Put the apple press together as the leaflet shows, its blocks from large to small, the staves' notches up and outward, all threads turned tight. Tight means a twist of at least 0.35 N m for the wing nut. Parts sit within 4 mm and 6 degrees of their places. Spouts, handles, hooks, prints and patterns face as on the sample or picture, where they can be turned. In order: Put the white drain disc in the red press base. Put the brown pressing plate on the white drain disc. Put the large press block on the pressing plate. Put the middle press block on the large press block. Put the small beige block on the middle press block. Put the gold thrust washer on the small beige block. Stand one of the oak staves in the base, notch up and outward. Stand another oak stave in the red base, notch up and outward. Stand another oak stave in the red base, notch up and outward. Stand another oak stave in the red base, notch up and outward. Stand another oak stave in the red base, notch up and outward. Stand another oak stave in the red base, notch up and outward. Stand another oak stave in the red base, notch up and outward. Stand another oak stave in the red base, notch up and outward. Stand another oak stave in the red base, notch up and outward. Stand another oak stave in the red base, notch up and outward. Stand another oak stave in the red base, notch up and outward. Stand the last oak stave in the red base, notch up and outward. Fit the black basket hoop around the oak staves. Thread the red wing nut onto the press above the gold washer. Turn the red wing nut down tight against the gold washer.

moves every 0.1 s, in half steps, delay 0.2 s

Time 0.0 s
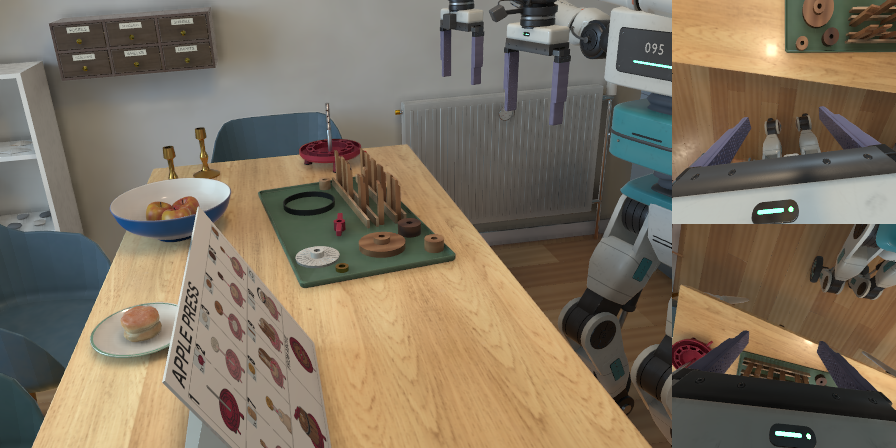C523 R576584677500600500538500408128e630536726 L592582569500600500462500592128e643528516

hold
R500494500 L500494500
R500480500e500480500 L500480500e500482500
R500464500e500464500 L500464500e500464500
R500454500e500456500 L500454500e500456500
R500456500e500456500 L500456500e500456500
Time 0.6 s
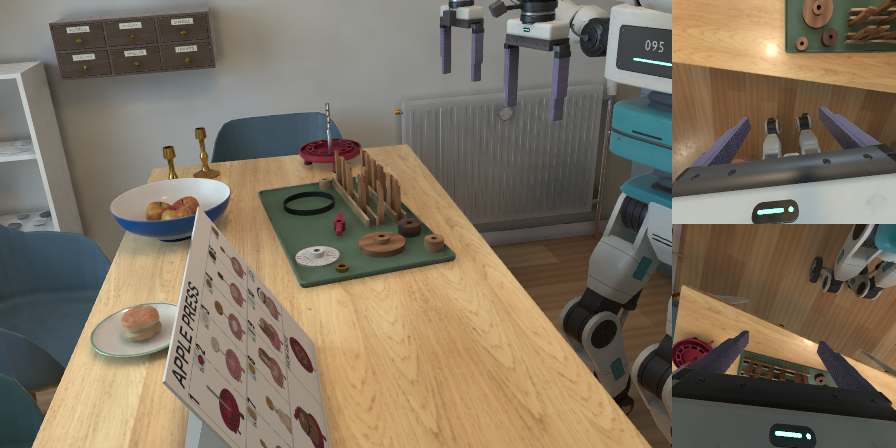C523 R576580677500600500538500408128e630534726 L592579569500600500462500592128e643526516

R500464500e499462502 L500464500e498458499
R500480500e499478502 L500480500e498474499
hold
hold
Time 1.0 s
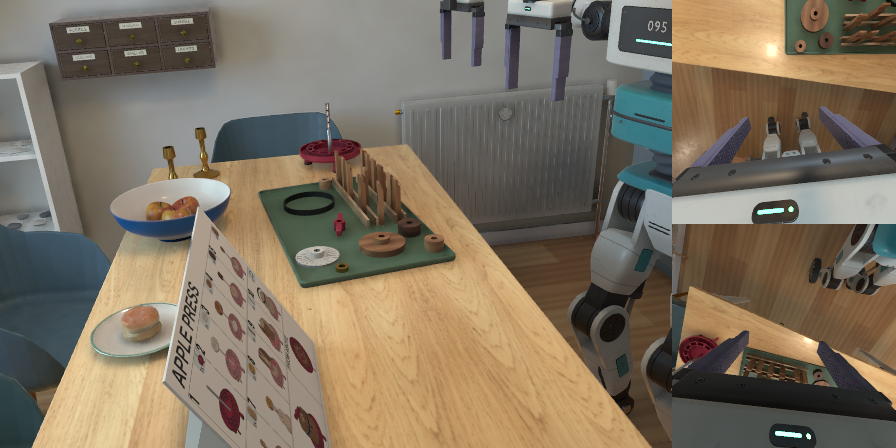C523 R576572677500600500538500408128e630524726 L592570569500600500462500592128e643516516

hold
hold
hold
B502500496
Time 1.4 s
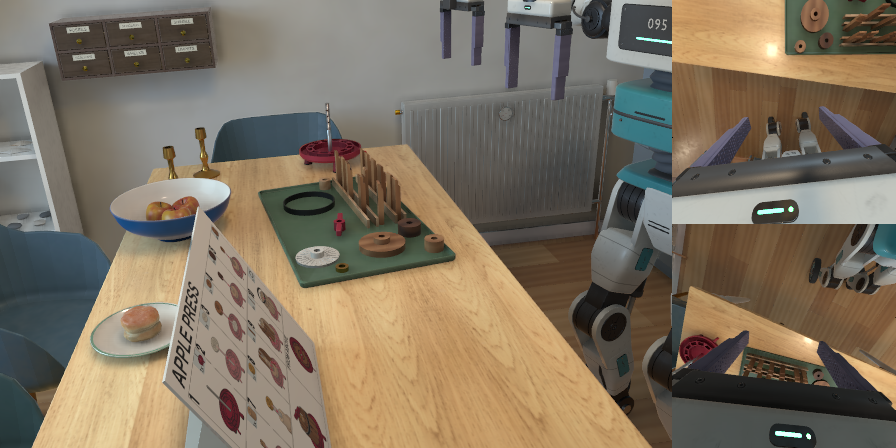C523 R576572677500600500538500408128e630524726 L592570569500600500462500592128e643516516

B508500486
B516500472
R499502502 L496502502 B524499458
B530498446
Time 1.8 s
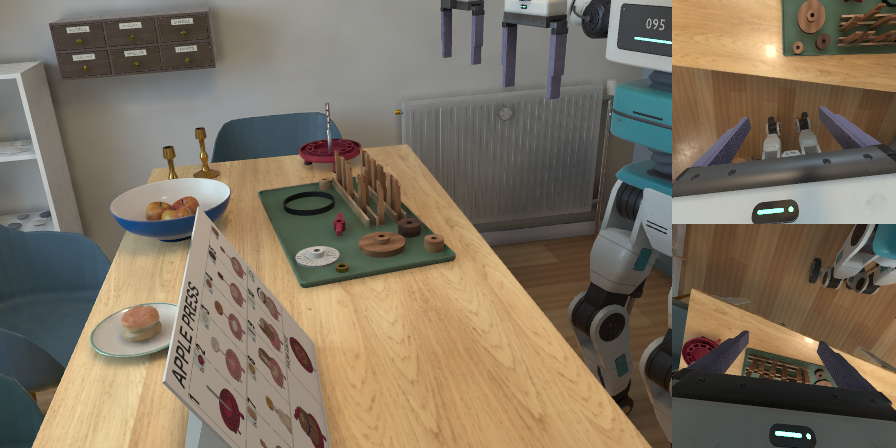C523 R577571680500600500535500406128e631524727 L589570571500600500464500593128e641516517

B535498437
R500500503 L500500503 B538498431
B540497428
B541497427
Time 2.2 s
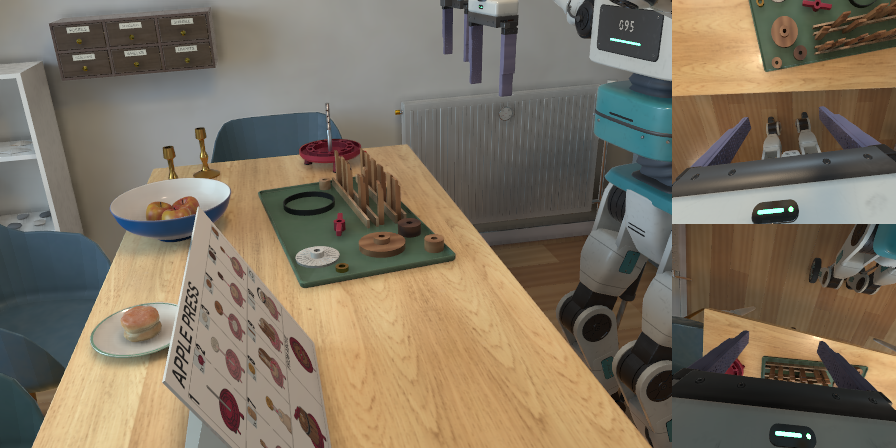C523 R577572695500600500519500402128e638524731 L571570586500600500481500598128e615516522

B539497429
B536498434
B532498442
B526499452
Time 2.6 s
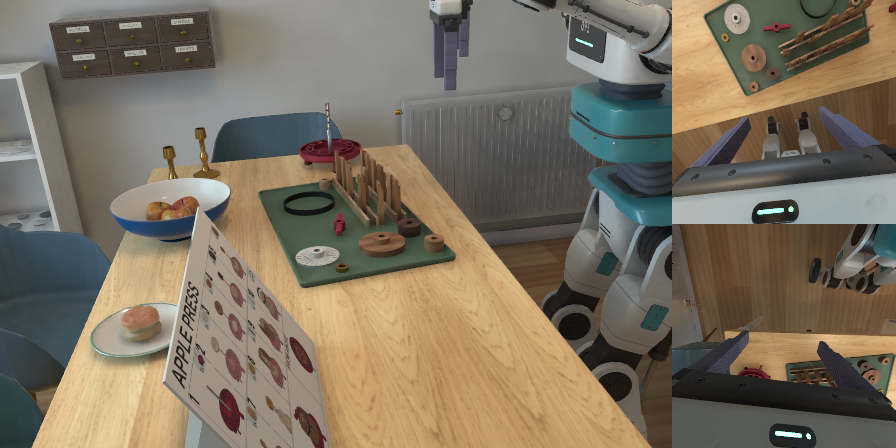C523 R582572714500600500497500400128e650524736 L552570609500600500502500600128e582516537

B519499465
R501500498 B512500479
R500498497 L502498497 B505500492
L501500496
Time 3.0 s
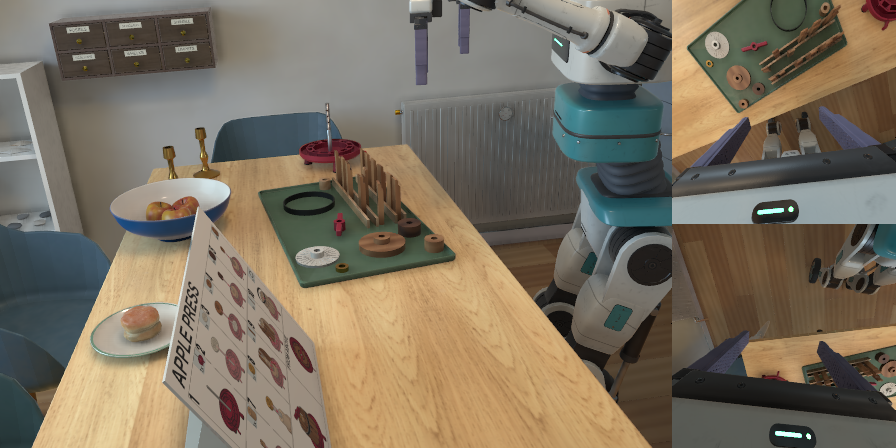C523 R587572725500600500484500401128e658524738 L544570625500600500516500599128e561516551

hold
R500500500 L500500500
hold
hold
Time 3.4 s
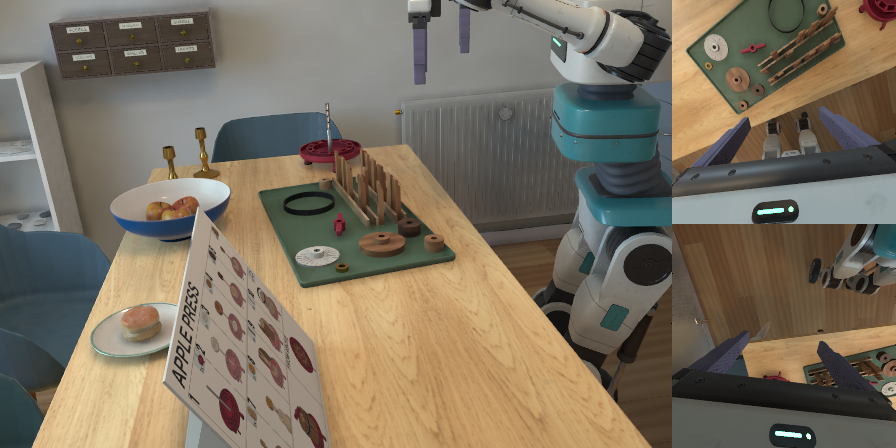C523 R587571725500600500484500401128e658524738 L544570625500600500516500599128e559516552

hold
hold
B502500504
B509500516
B518500531
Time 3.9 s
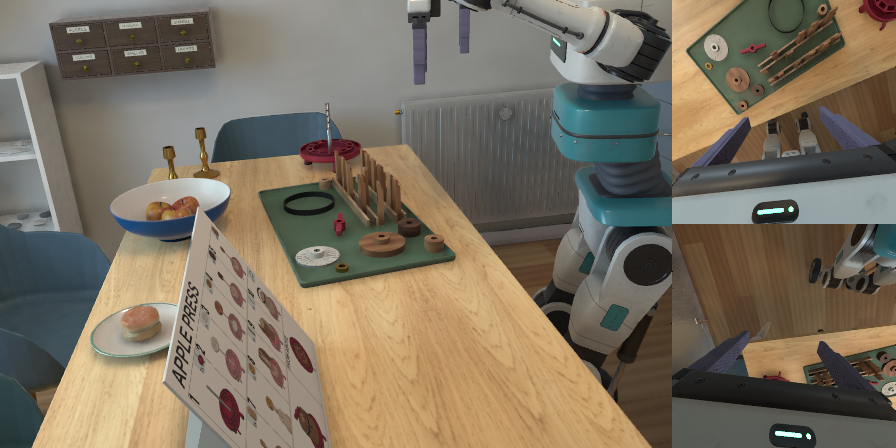C523 R587571725500600500484500401128e658524738 L543570625500600500516500599128e559516552

R494502498 L494502498 B526501546
R494502498 B532502557
B537502565
L500500497 B539502569
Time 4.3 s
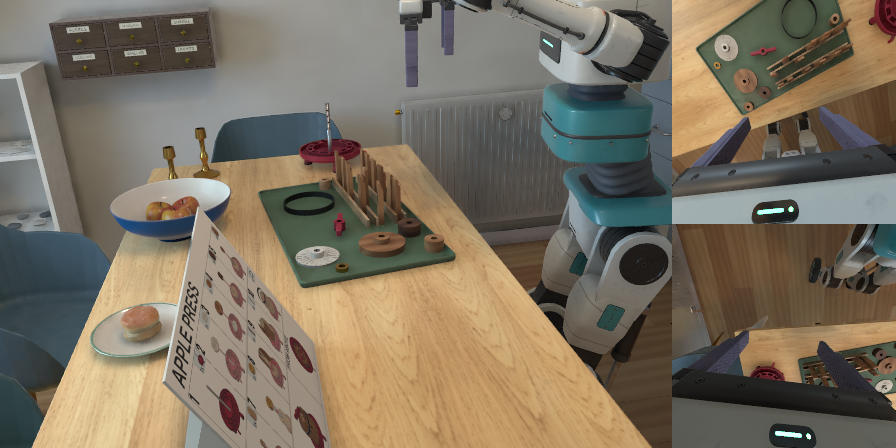C523 R570572720500600500492500400128e640524739 L535570617500600500508500600128e557516546

R497500500 B539503570
R498500499 B538503567
B534502561
B528501551
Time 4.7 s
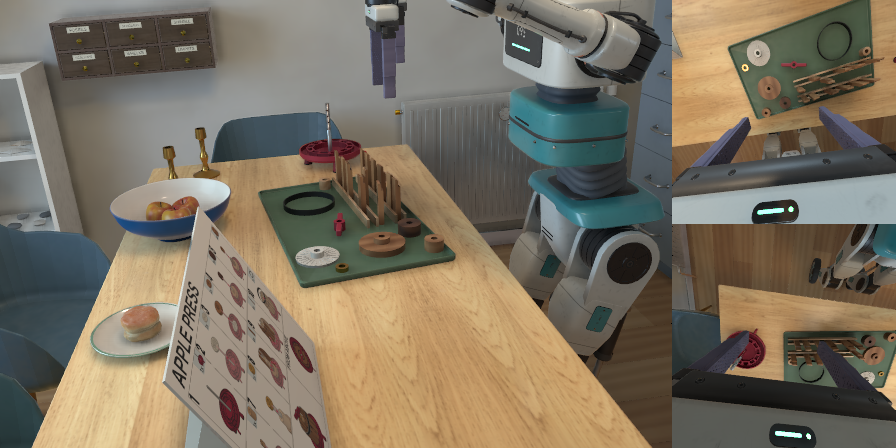C523 R531572702500600500512500401128e596523734 L518570593500600500487500599128e554516528

B520501537
R503498502 L503498502 B512501522
R505498504
L502498504
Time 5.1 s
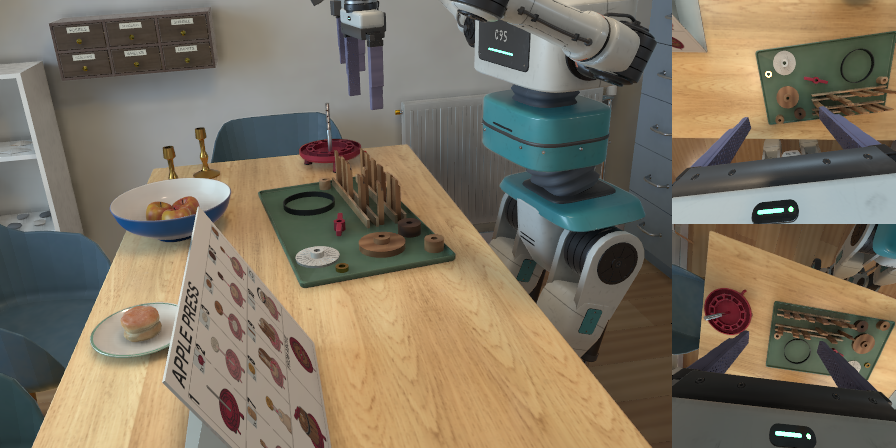C523 R504572682501600500528500404128e563523725 L508570573500600500472500596128e555516515

hold
hold
hold
hold
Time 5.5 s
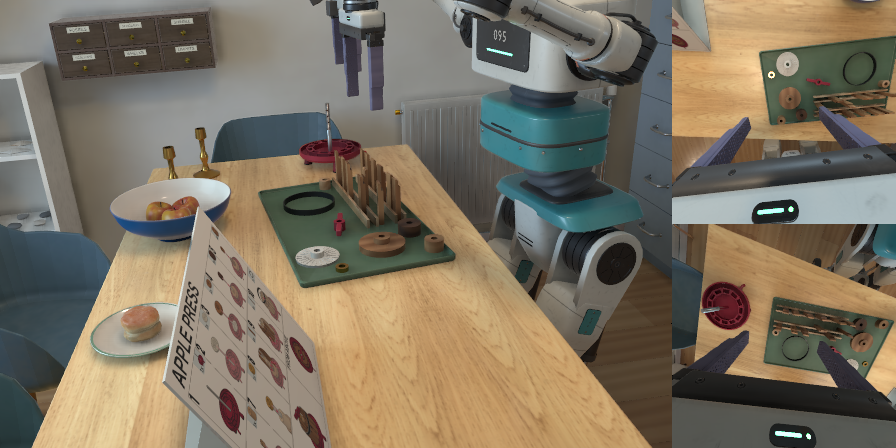C523 R503571681500600500529500404128e561523724 L508570572500600500471500596128e555516514

hold
R500516500 L505500486
R501538498 L513500467
R504566495500502500500 L523500437
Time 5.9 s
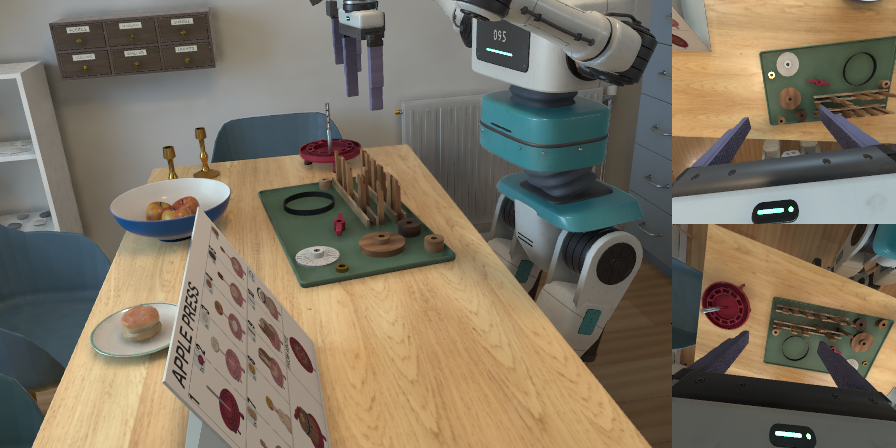C523 R503571681500600500529500404128e561523724 L508570572500600500471500596128e555516514

R506588492 L533500412
R514606485501506498500e485606513 L541500395e554506410
R520616475501510498500e484628505 L543500389e563508412
R532618462500514497500e493596499 L543500389e568512419
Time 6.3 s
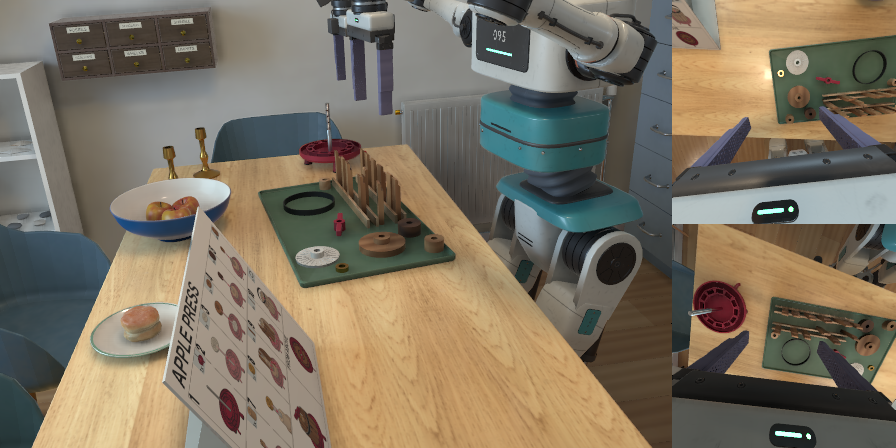C523 R504585680500600500528500404128e560534727 L513570559500600500470500596128e560517502

R539604457501518496500 L539500397
R526560470 L526498434
R507520491500504500500e500512500 L510500477
Re498542496
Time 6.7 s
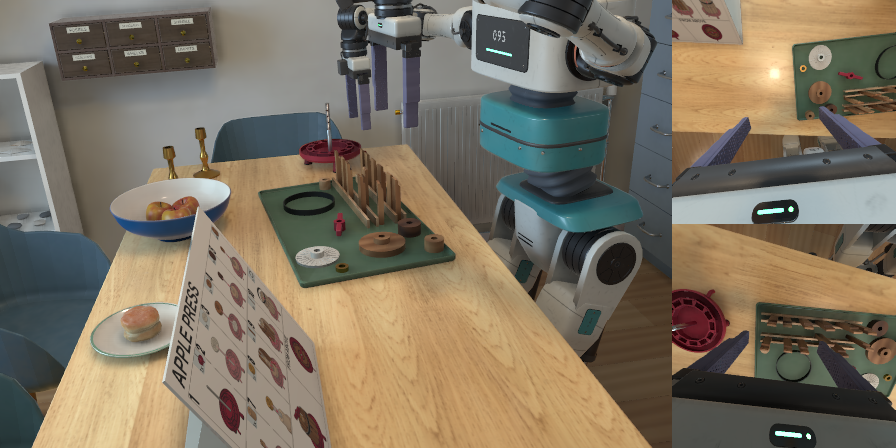C523 R510610672503600500518500402128e558552727 L522570536499600501471499596128e574520484

R499500502e496556492
Re494560488
Re492562484
R501502498501500498460e489558481 L500500497
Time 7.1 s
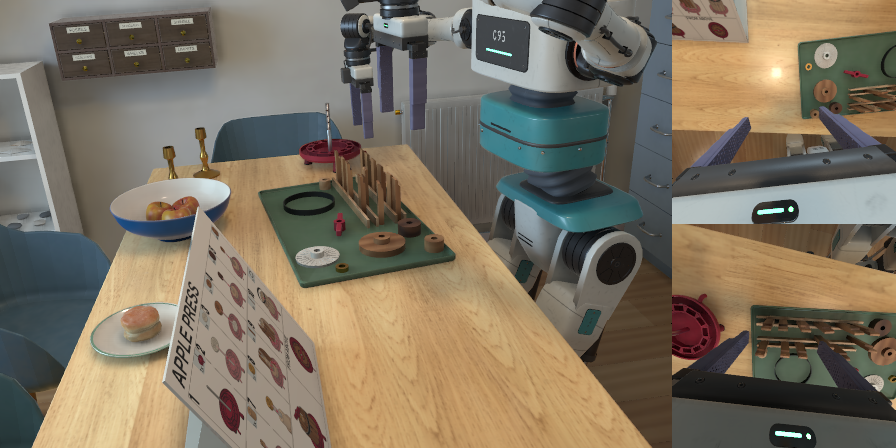C523 R511612671503600500516500401128e558558727 L523570533500600500471500596128e576520482

R520526470500512497460e490520490 L514500463
R545554436501526496460e485492496 L532500416
R561556408501536493500e466514479 L543500389
R562540394497544490460e447544457 L542500386
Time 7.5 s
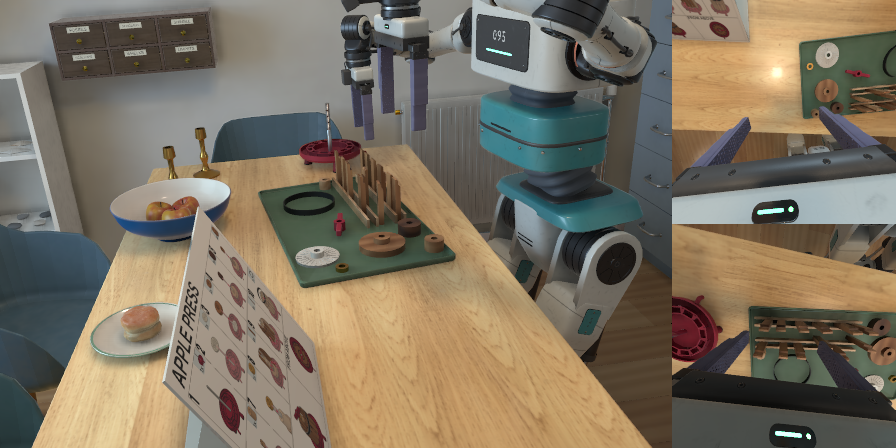C523 R512614669504600500513499401128e556569724 L524570530500600500471500596128e578521480

R555524383497550488460e431550442 L539500394
R547510377497554488472e421540426 L539500401
R532502370494556488500e420524420 L530500422
R516500368493560487500e424508421 L519500449
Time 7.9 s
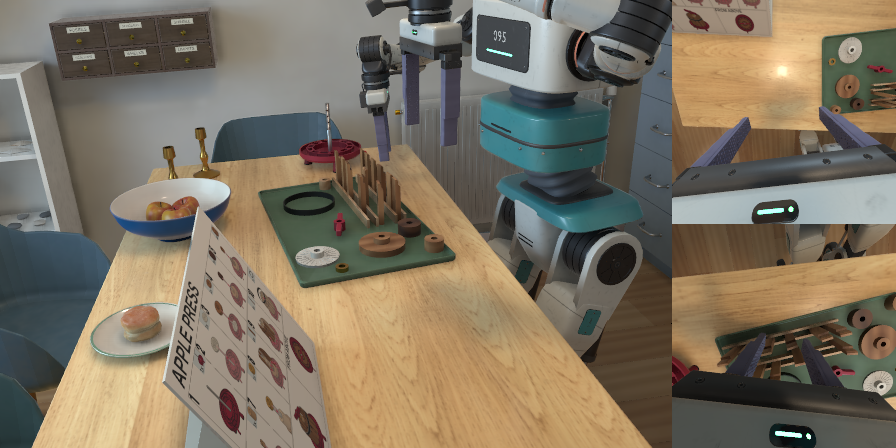C523 R525624647510599498481500402057e545576715 L533570506500600501471499596128e595526469

R492502370493562487500e435512417 L508500476
R471502371490564487500 L503500492
R450500375487564490500
R431500383488562493500
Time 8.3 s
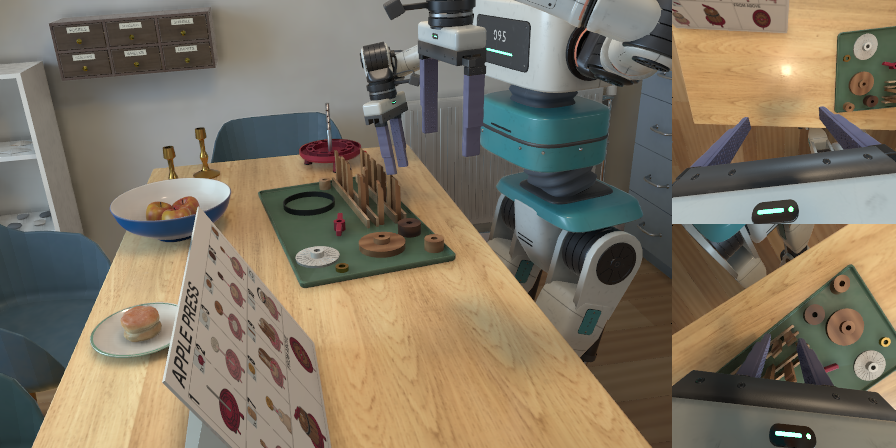C523 R528624619516598490442501419050e528580697 L538570494500600500471499596128e603529466

R415502394488558493500
R405504404486554495500
R394506415487552497500
R386512425488548499500
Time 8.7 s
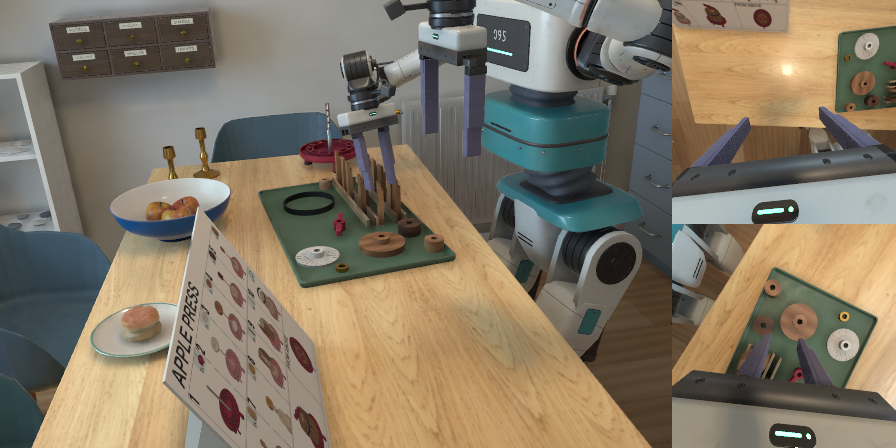C523 R514624593514596475412501452050e521584679 L538570494500600500471500596128e603529466

R383524432490544500500
R387540440490540500500
R412562460492530501500
R448582482496518502500
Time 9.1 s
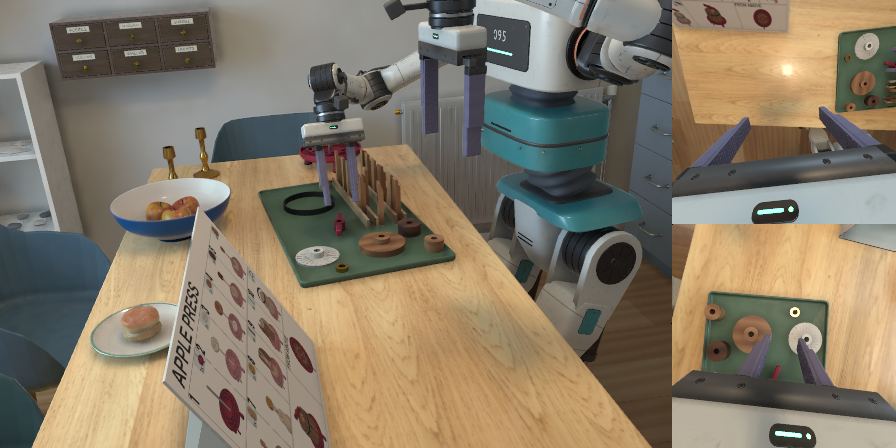C523 R494626578507594466402501482050e517584665 L538570494500600500471500596128e603529466

R476576494498508503500
R492554501
R498530503499502502500
R498512503
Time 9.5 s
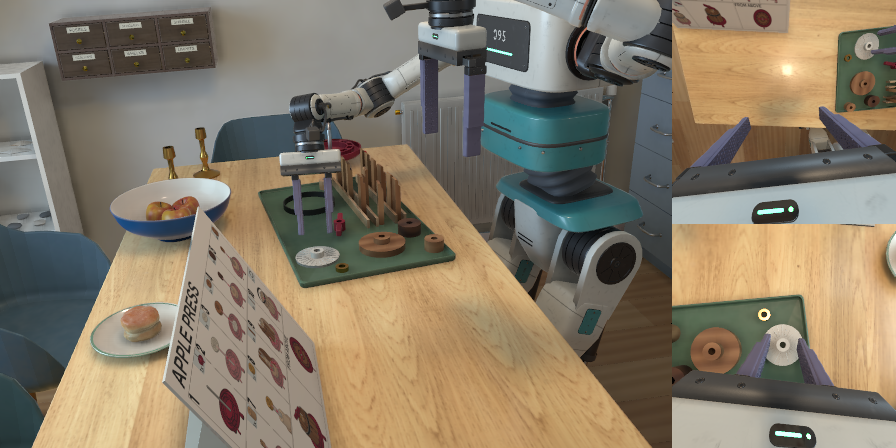C523 R479641570501592462400500500050e518588659 L538570494500600500471500596128e603529466

hold
hold
hold
hold
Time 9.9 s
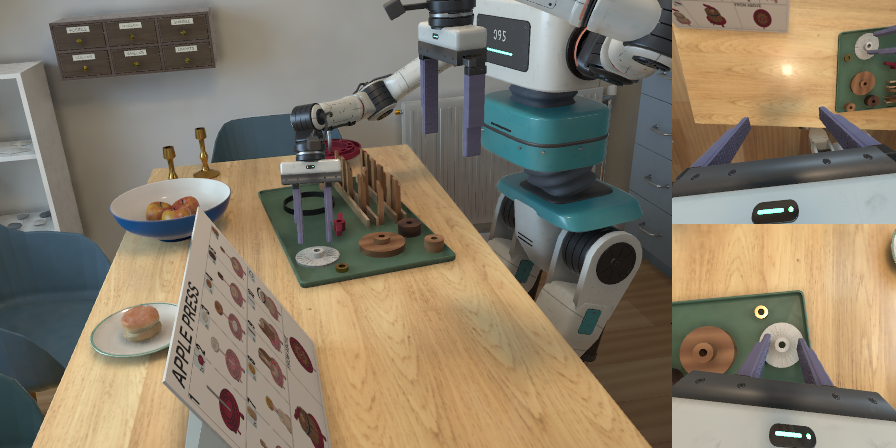C523 R478645570500592461400500501050e519589659 L538570494500600500471500596128e603529466

hold
R502512504
R504526505
R503532502
R500528500498500499500
R500518500
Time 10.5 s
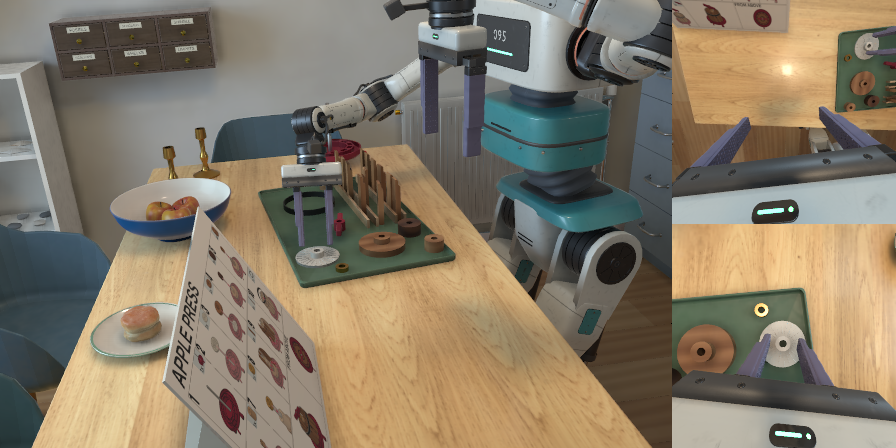C523 R479647571500592461400500501050e520590660 L538570494500600500470500596128e603529466

hold
hold
R500500500500500500460
R500500500500500500460
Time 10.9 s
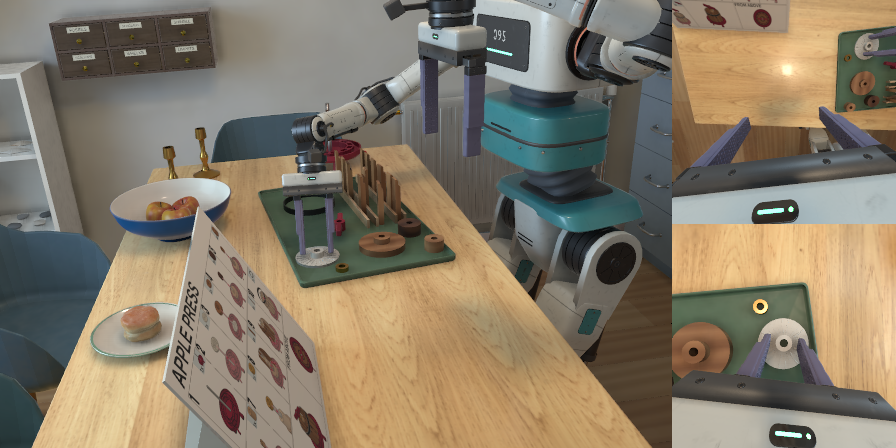C523 R479651571500592461400500501050e521592660 L538570494500600500470500596128e603529466

R500500500500500500460
hold
R500500500500500500460
R500500500500500500472
hold
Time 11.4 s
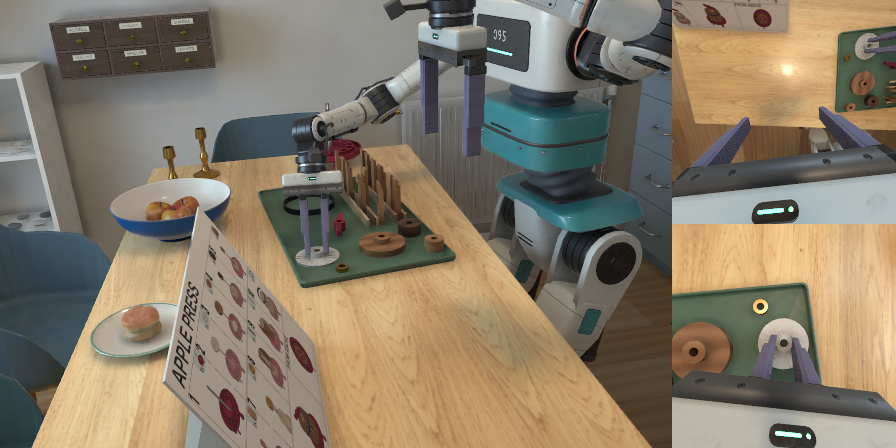C523 R479652571500592461400500501028e521592660 L538570494500600500470500596128e603529466

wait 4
R500484500e498502499
R500466500
R501436506
R501412521500502500500
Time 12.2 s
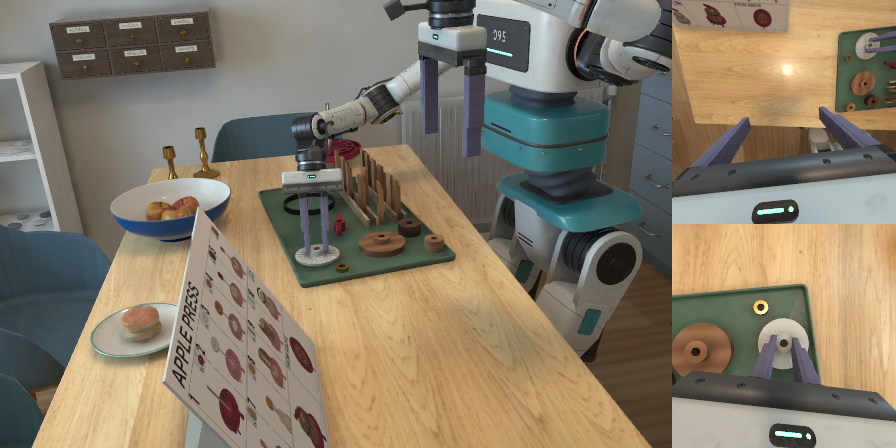C523 R479649571500592460400500501027e521592660 L538570494500600500470500596128e603529466

R502412557500504500500
R505428592501508498500
R505448615501510498500
R506464623501510498500
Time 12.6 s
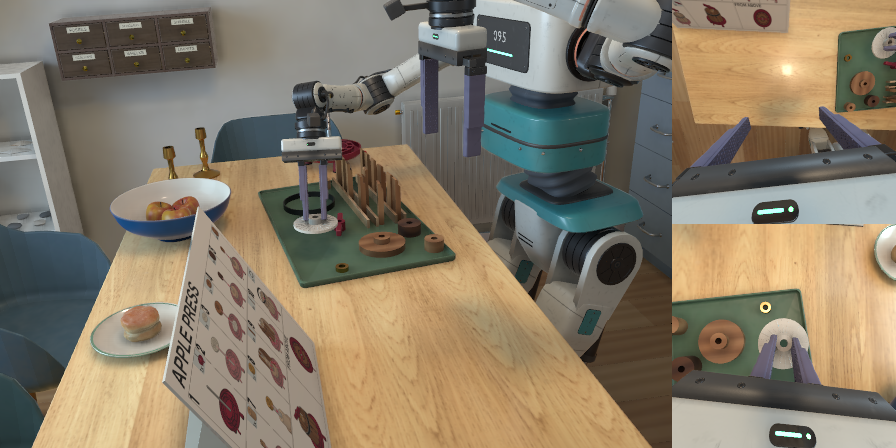C523 R479632580498592461400500503027e519587666 L538570493500600500471500596128e602529466

R505472628500510497500
R505476630500510497500e547480602
R505478630501510498500
R507480629501510498500
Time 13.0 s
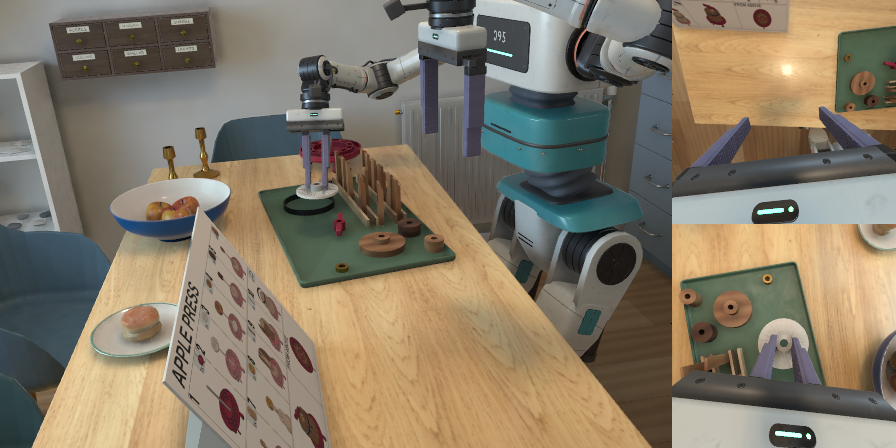C523 R480624606495592461401500511027e524583689 L538570494500600500471500596128e602529466

R507478629500510500500
R505478628500510500500
R505478628501510498500
R505478628501510498500
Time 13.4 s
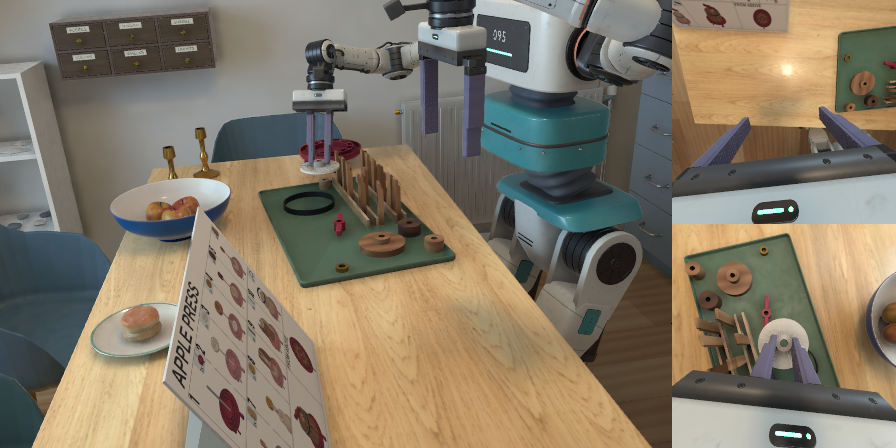C523 R482619634492592461402500519027e537575710 L538570494500600500471500596128e603529466

R504476629500510500500
R505476628500510500500
R505476628503510500500
R505476628503510500500
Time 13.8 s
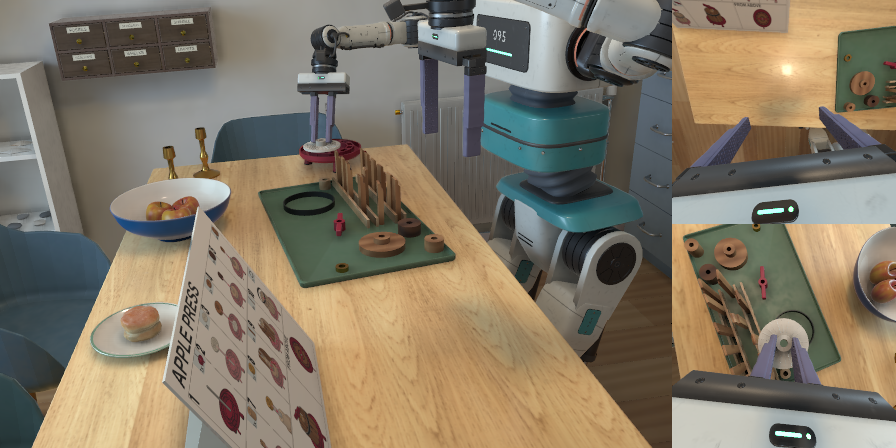C523 R483614662489592461404500526027e553557725 L538570494500600500471500596128e603529466

R505476630501510498500
R505476630500510500500
R505478628500510500500
R505478628503512500500
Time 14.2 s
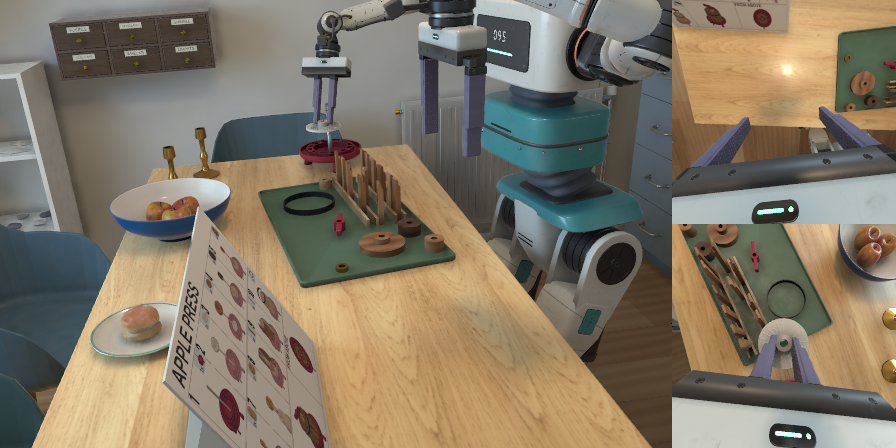C523 R484609690487592463406500534027e565535728 L538570494500600500470500596128e603529466

R507478629503512500500
R506478626501510498500
R505484618501508498500
R503492604503508500500
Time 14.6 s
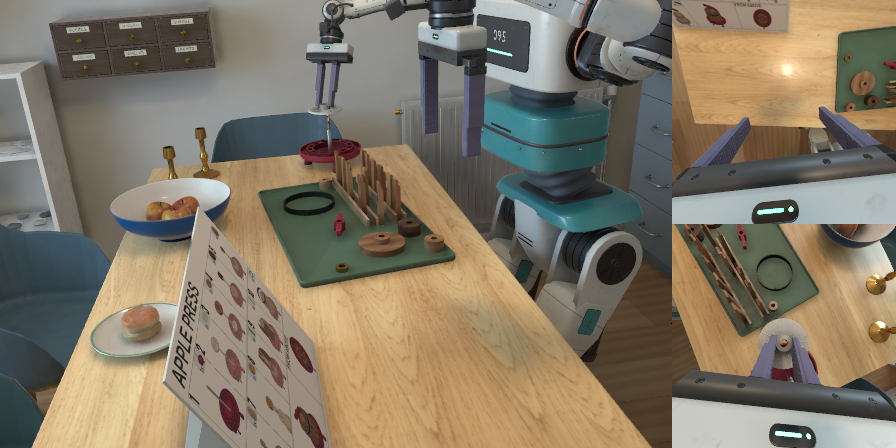C523 R486603719483592464409500542027e570529728 L538570494500600500471500596128e603529466

R502502572503506500500
R503510542501504498500
R501508518
hold
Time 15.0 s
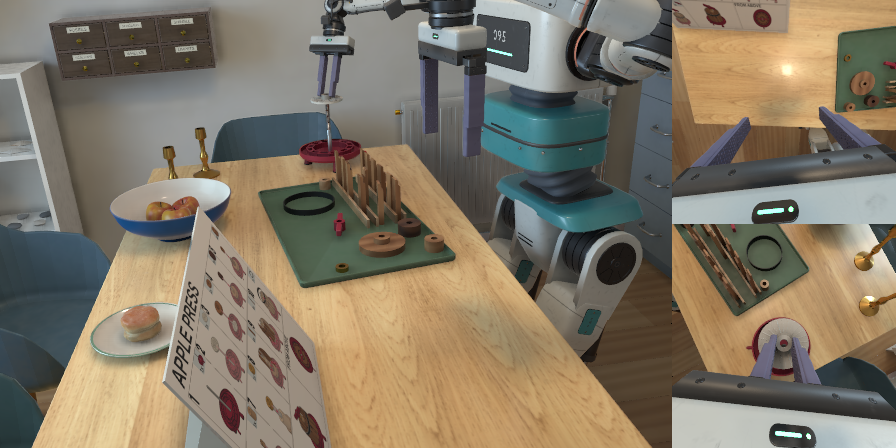C523 R486602738482592465411500546027e567534729 L538570494500600500470500596128e603529466

hold
hold
R498500499499500502500
hold
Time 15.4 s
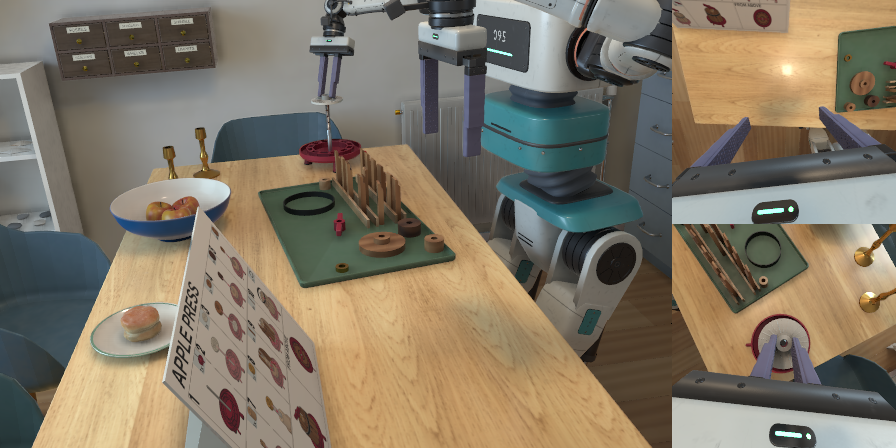C523 R487603739482592466412500547027e566535729 L538570494500600500470500596128e603529466

R500500500
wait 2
R501506498
R502512497
R500516497
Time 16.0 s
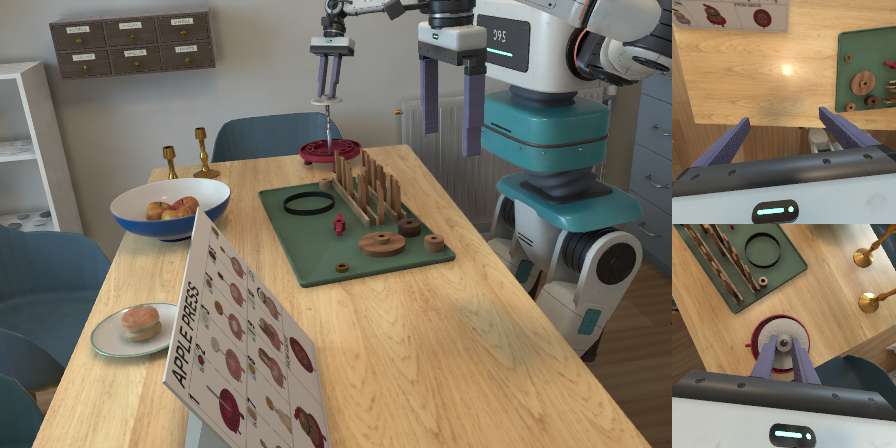C523 R486603739482592465412500547027e566535729 L538570494500600500471500596128e603529466

R500518500
R500512500
hold
hold
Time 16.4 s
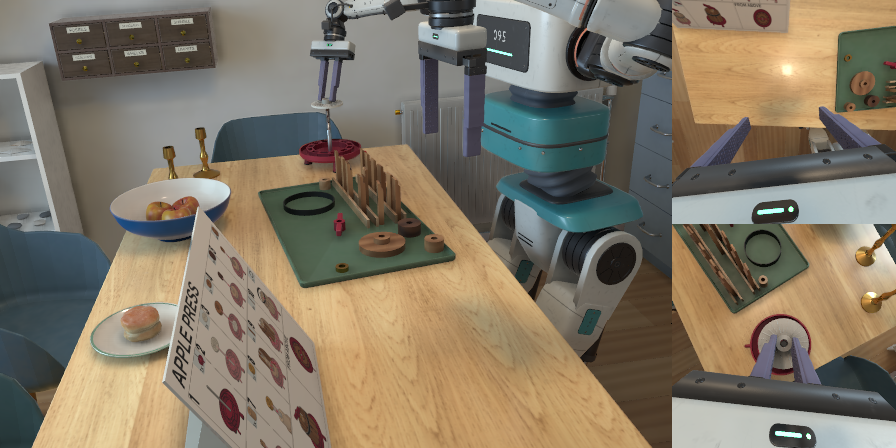C523 R487606739482592465412500547027e566535729 L538570494500600500471500596128e603529466

R500512500
R500528500
R500552500
R500570500
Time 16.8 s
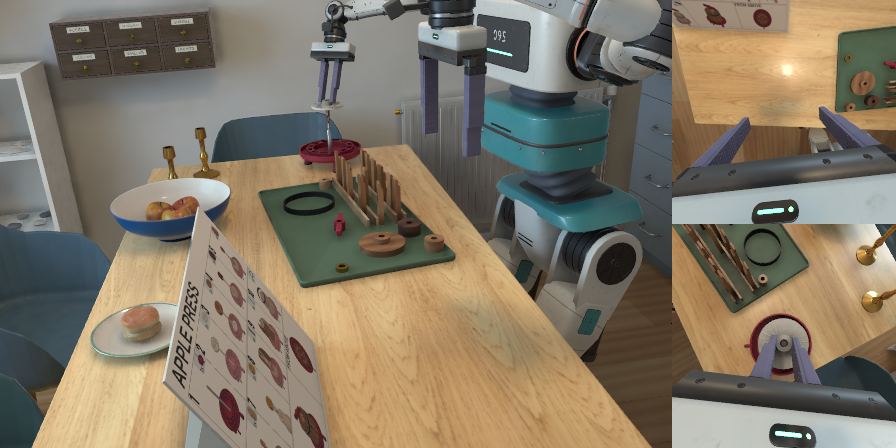C523 R487607739482592465412500547027e566536729 L538570494500600500471500596128e603529466

R500584500
R500588500
R500588500
R502582501
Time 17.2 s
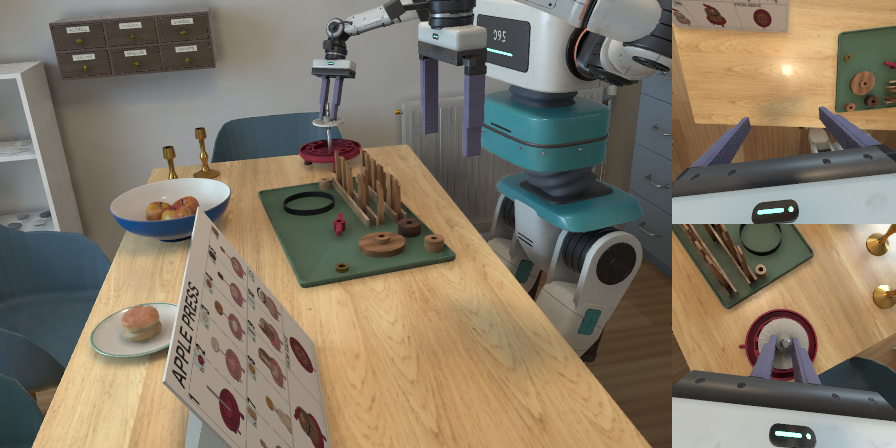C523 R487622739482592465412500547027e563540729 L538570494500600500471500596128e603529466

R500564500
R500544500
R500526500
R500516500
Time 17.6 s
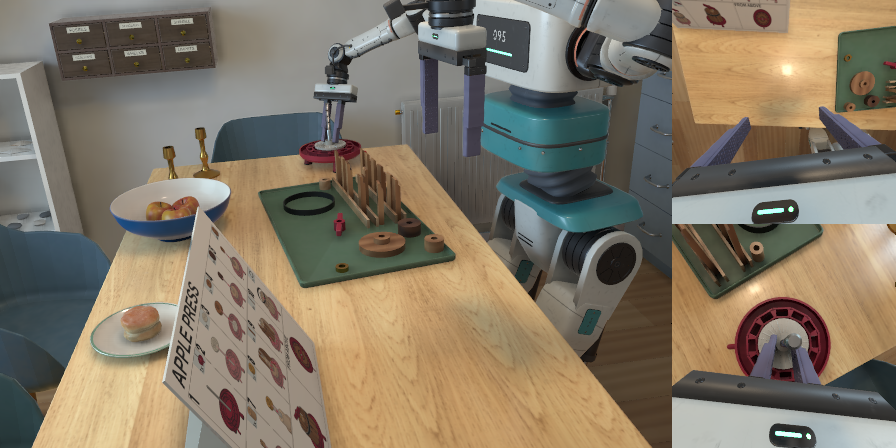C523 R487639739482592465411500547027e560548728 L538570494500600500471500596128e603529466

hold
R502504501501500498517
hold
hold
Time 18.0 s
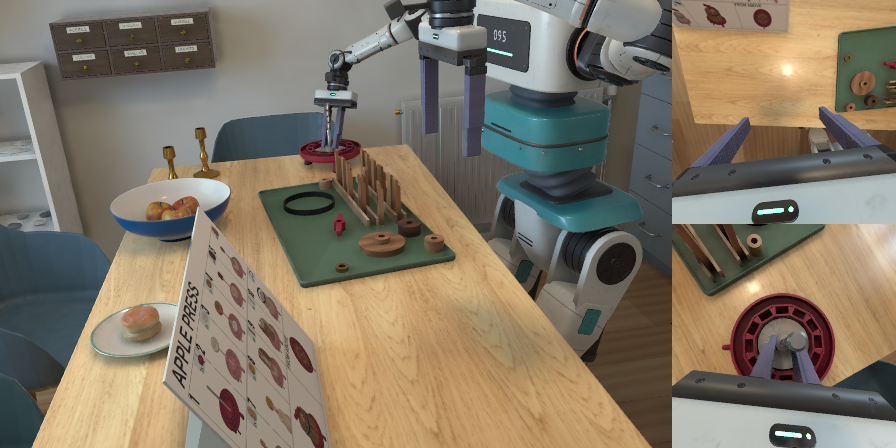C523 R487643739481592465412500547027e559551728 L538570494500600500470500596128e603529466

hold
hold
hold
R500486500
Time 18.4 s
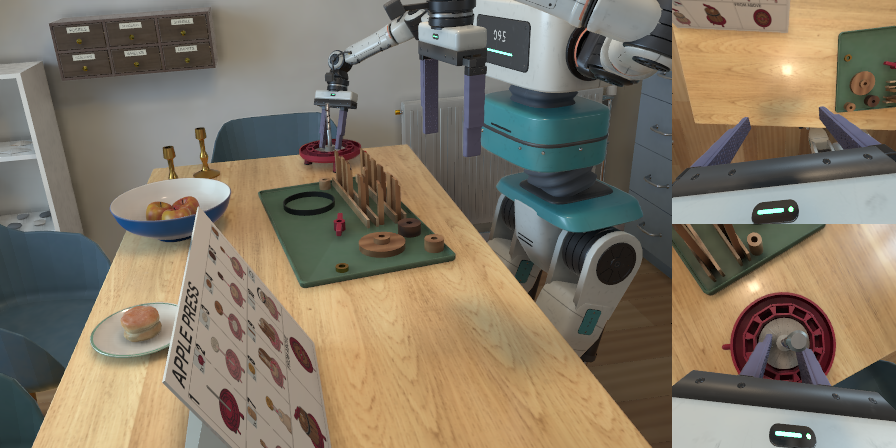C523 R487643739482592465412500547044e559551728 L538570494500600500470500596128e603529466

R500464500
R498430499
R495408491
R483414454
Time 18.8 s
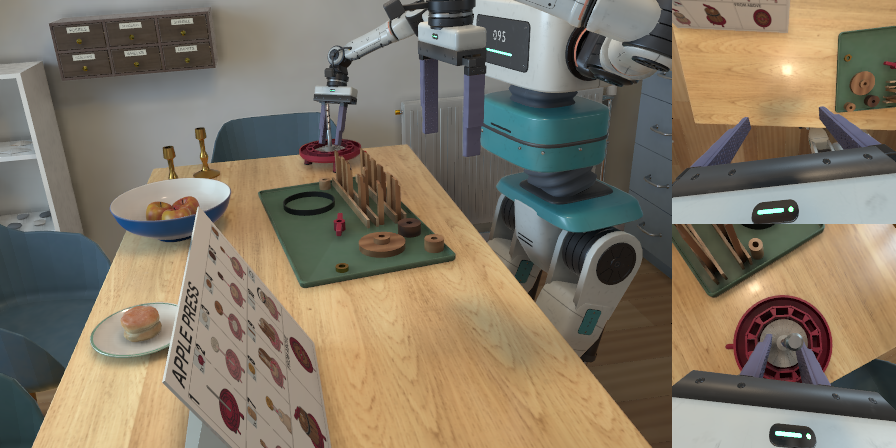C523 R487638739482592466412500547044e559549728 L538570494500600500471500596128e602529466

R470436411500500500513
R464466386
R464490376
R469508370
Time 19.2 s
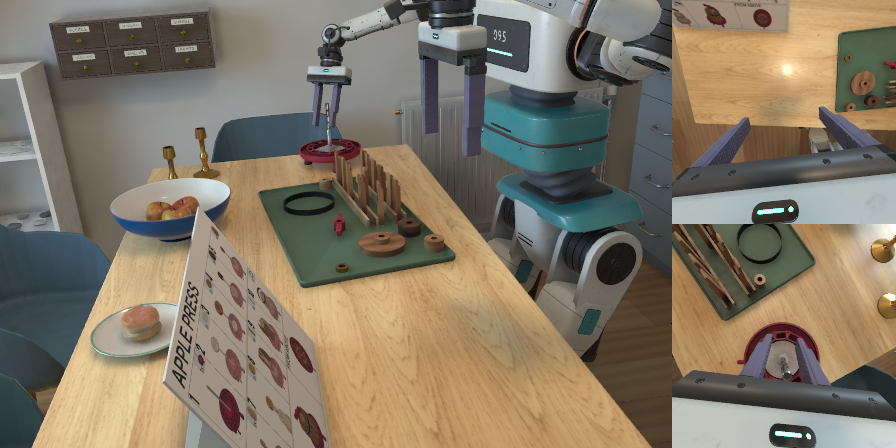C523 R482621726482592466412500547044e564539729 L538570494500600500470500596128e602529466

R475516369497502500500
R480516369
R486516368499502502500
R492516370
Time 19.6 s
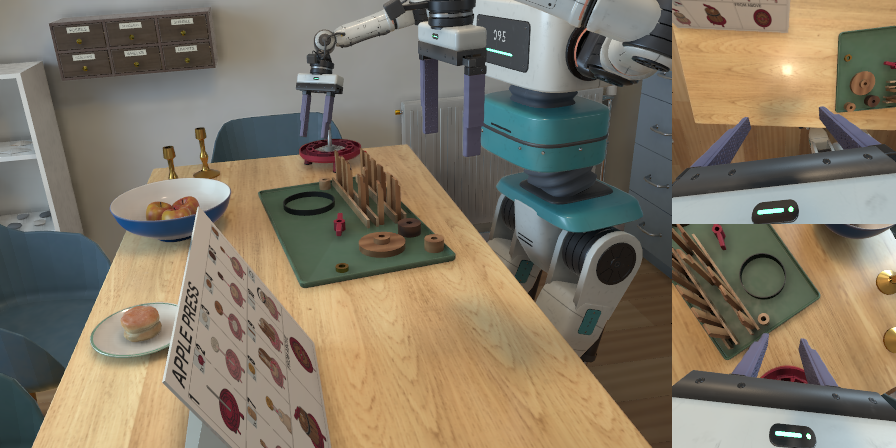C523 R476623701482592466412500547057e561543728 L538570494500600500470500596128e602529466

R499516370
R507518369
R513518369e462562473
R520518369500502500500e457556467
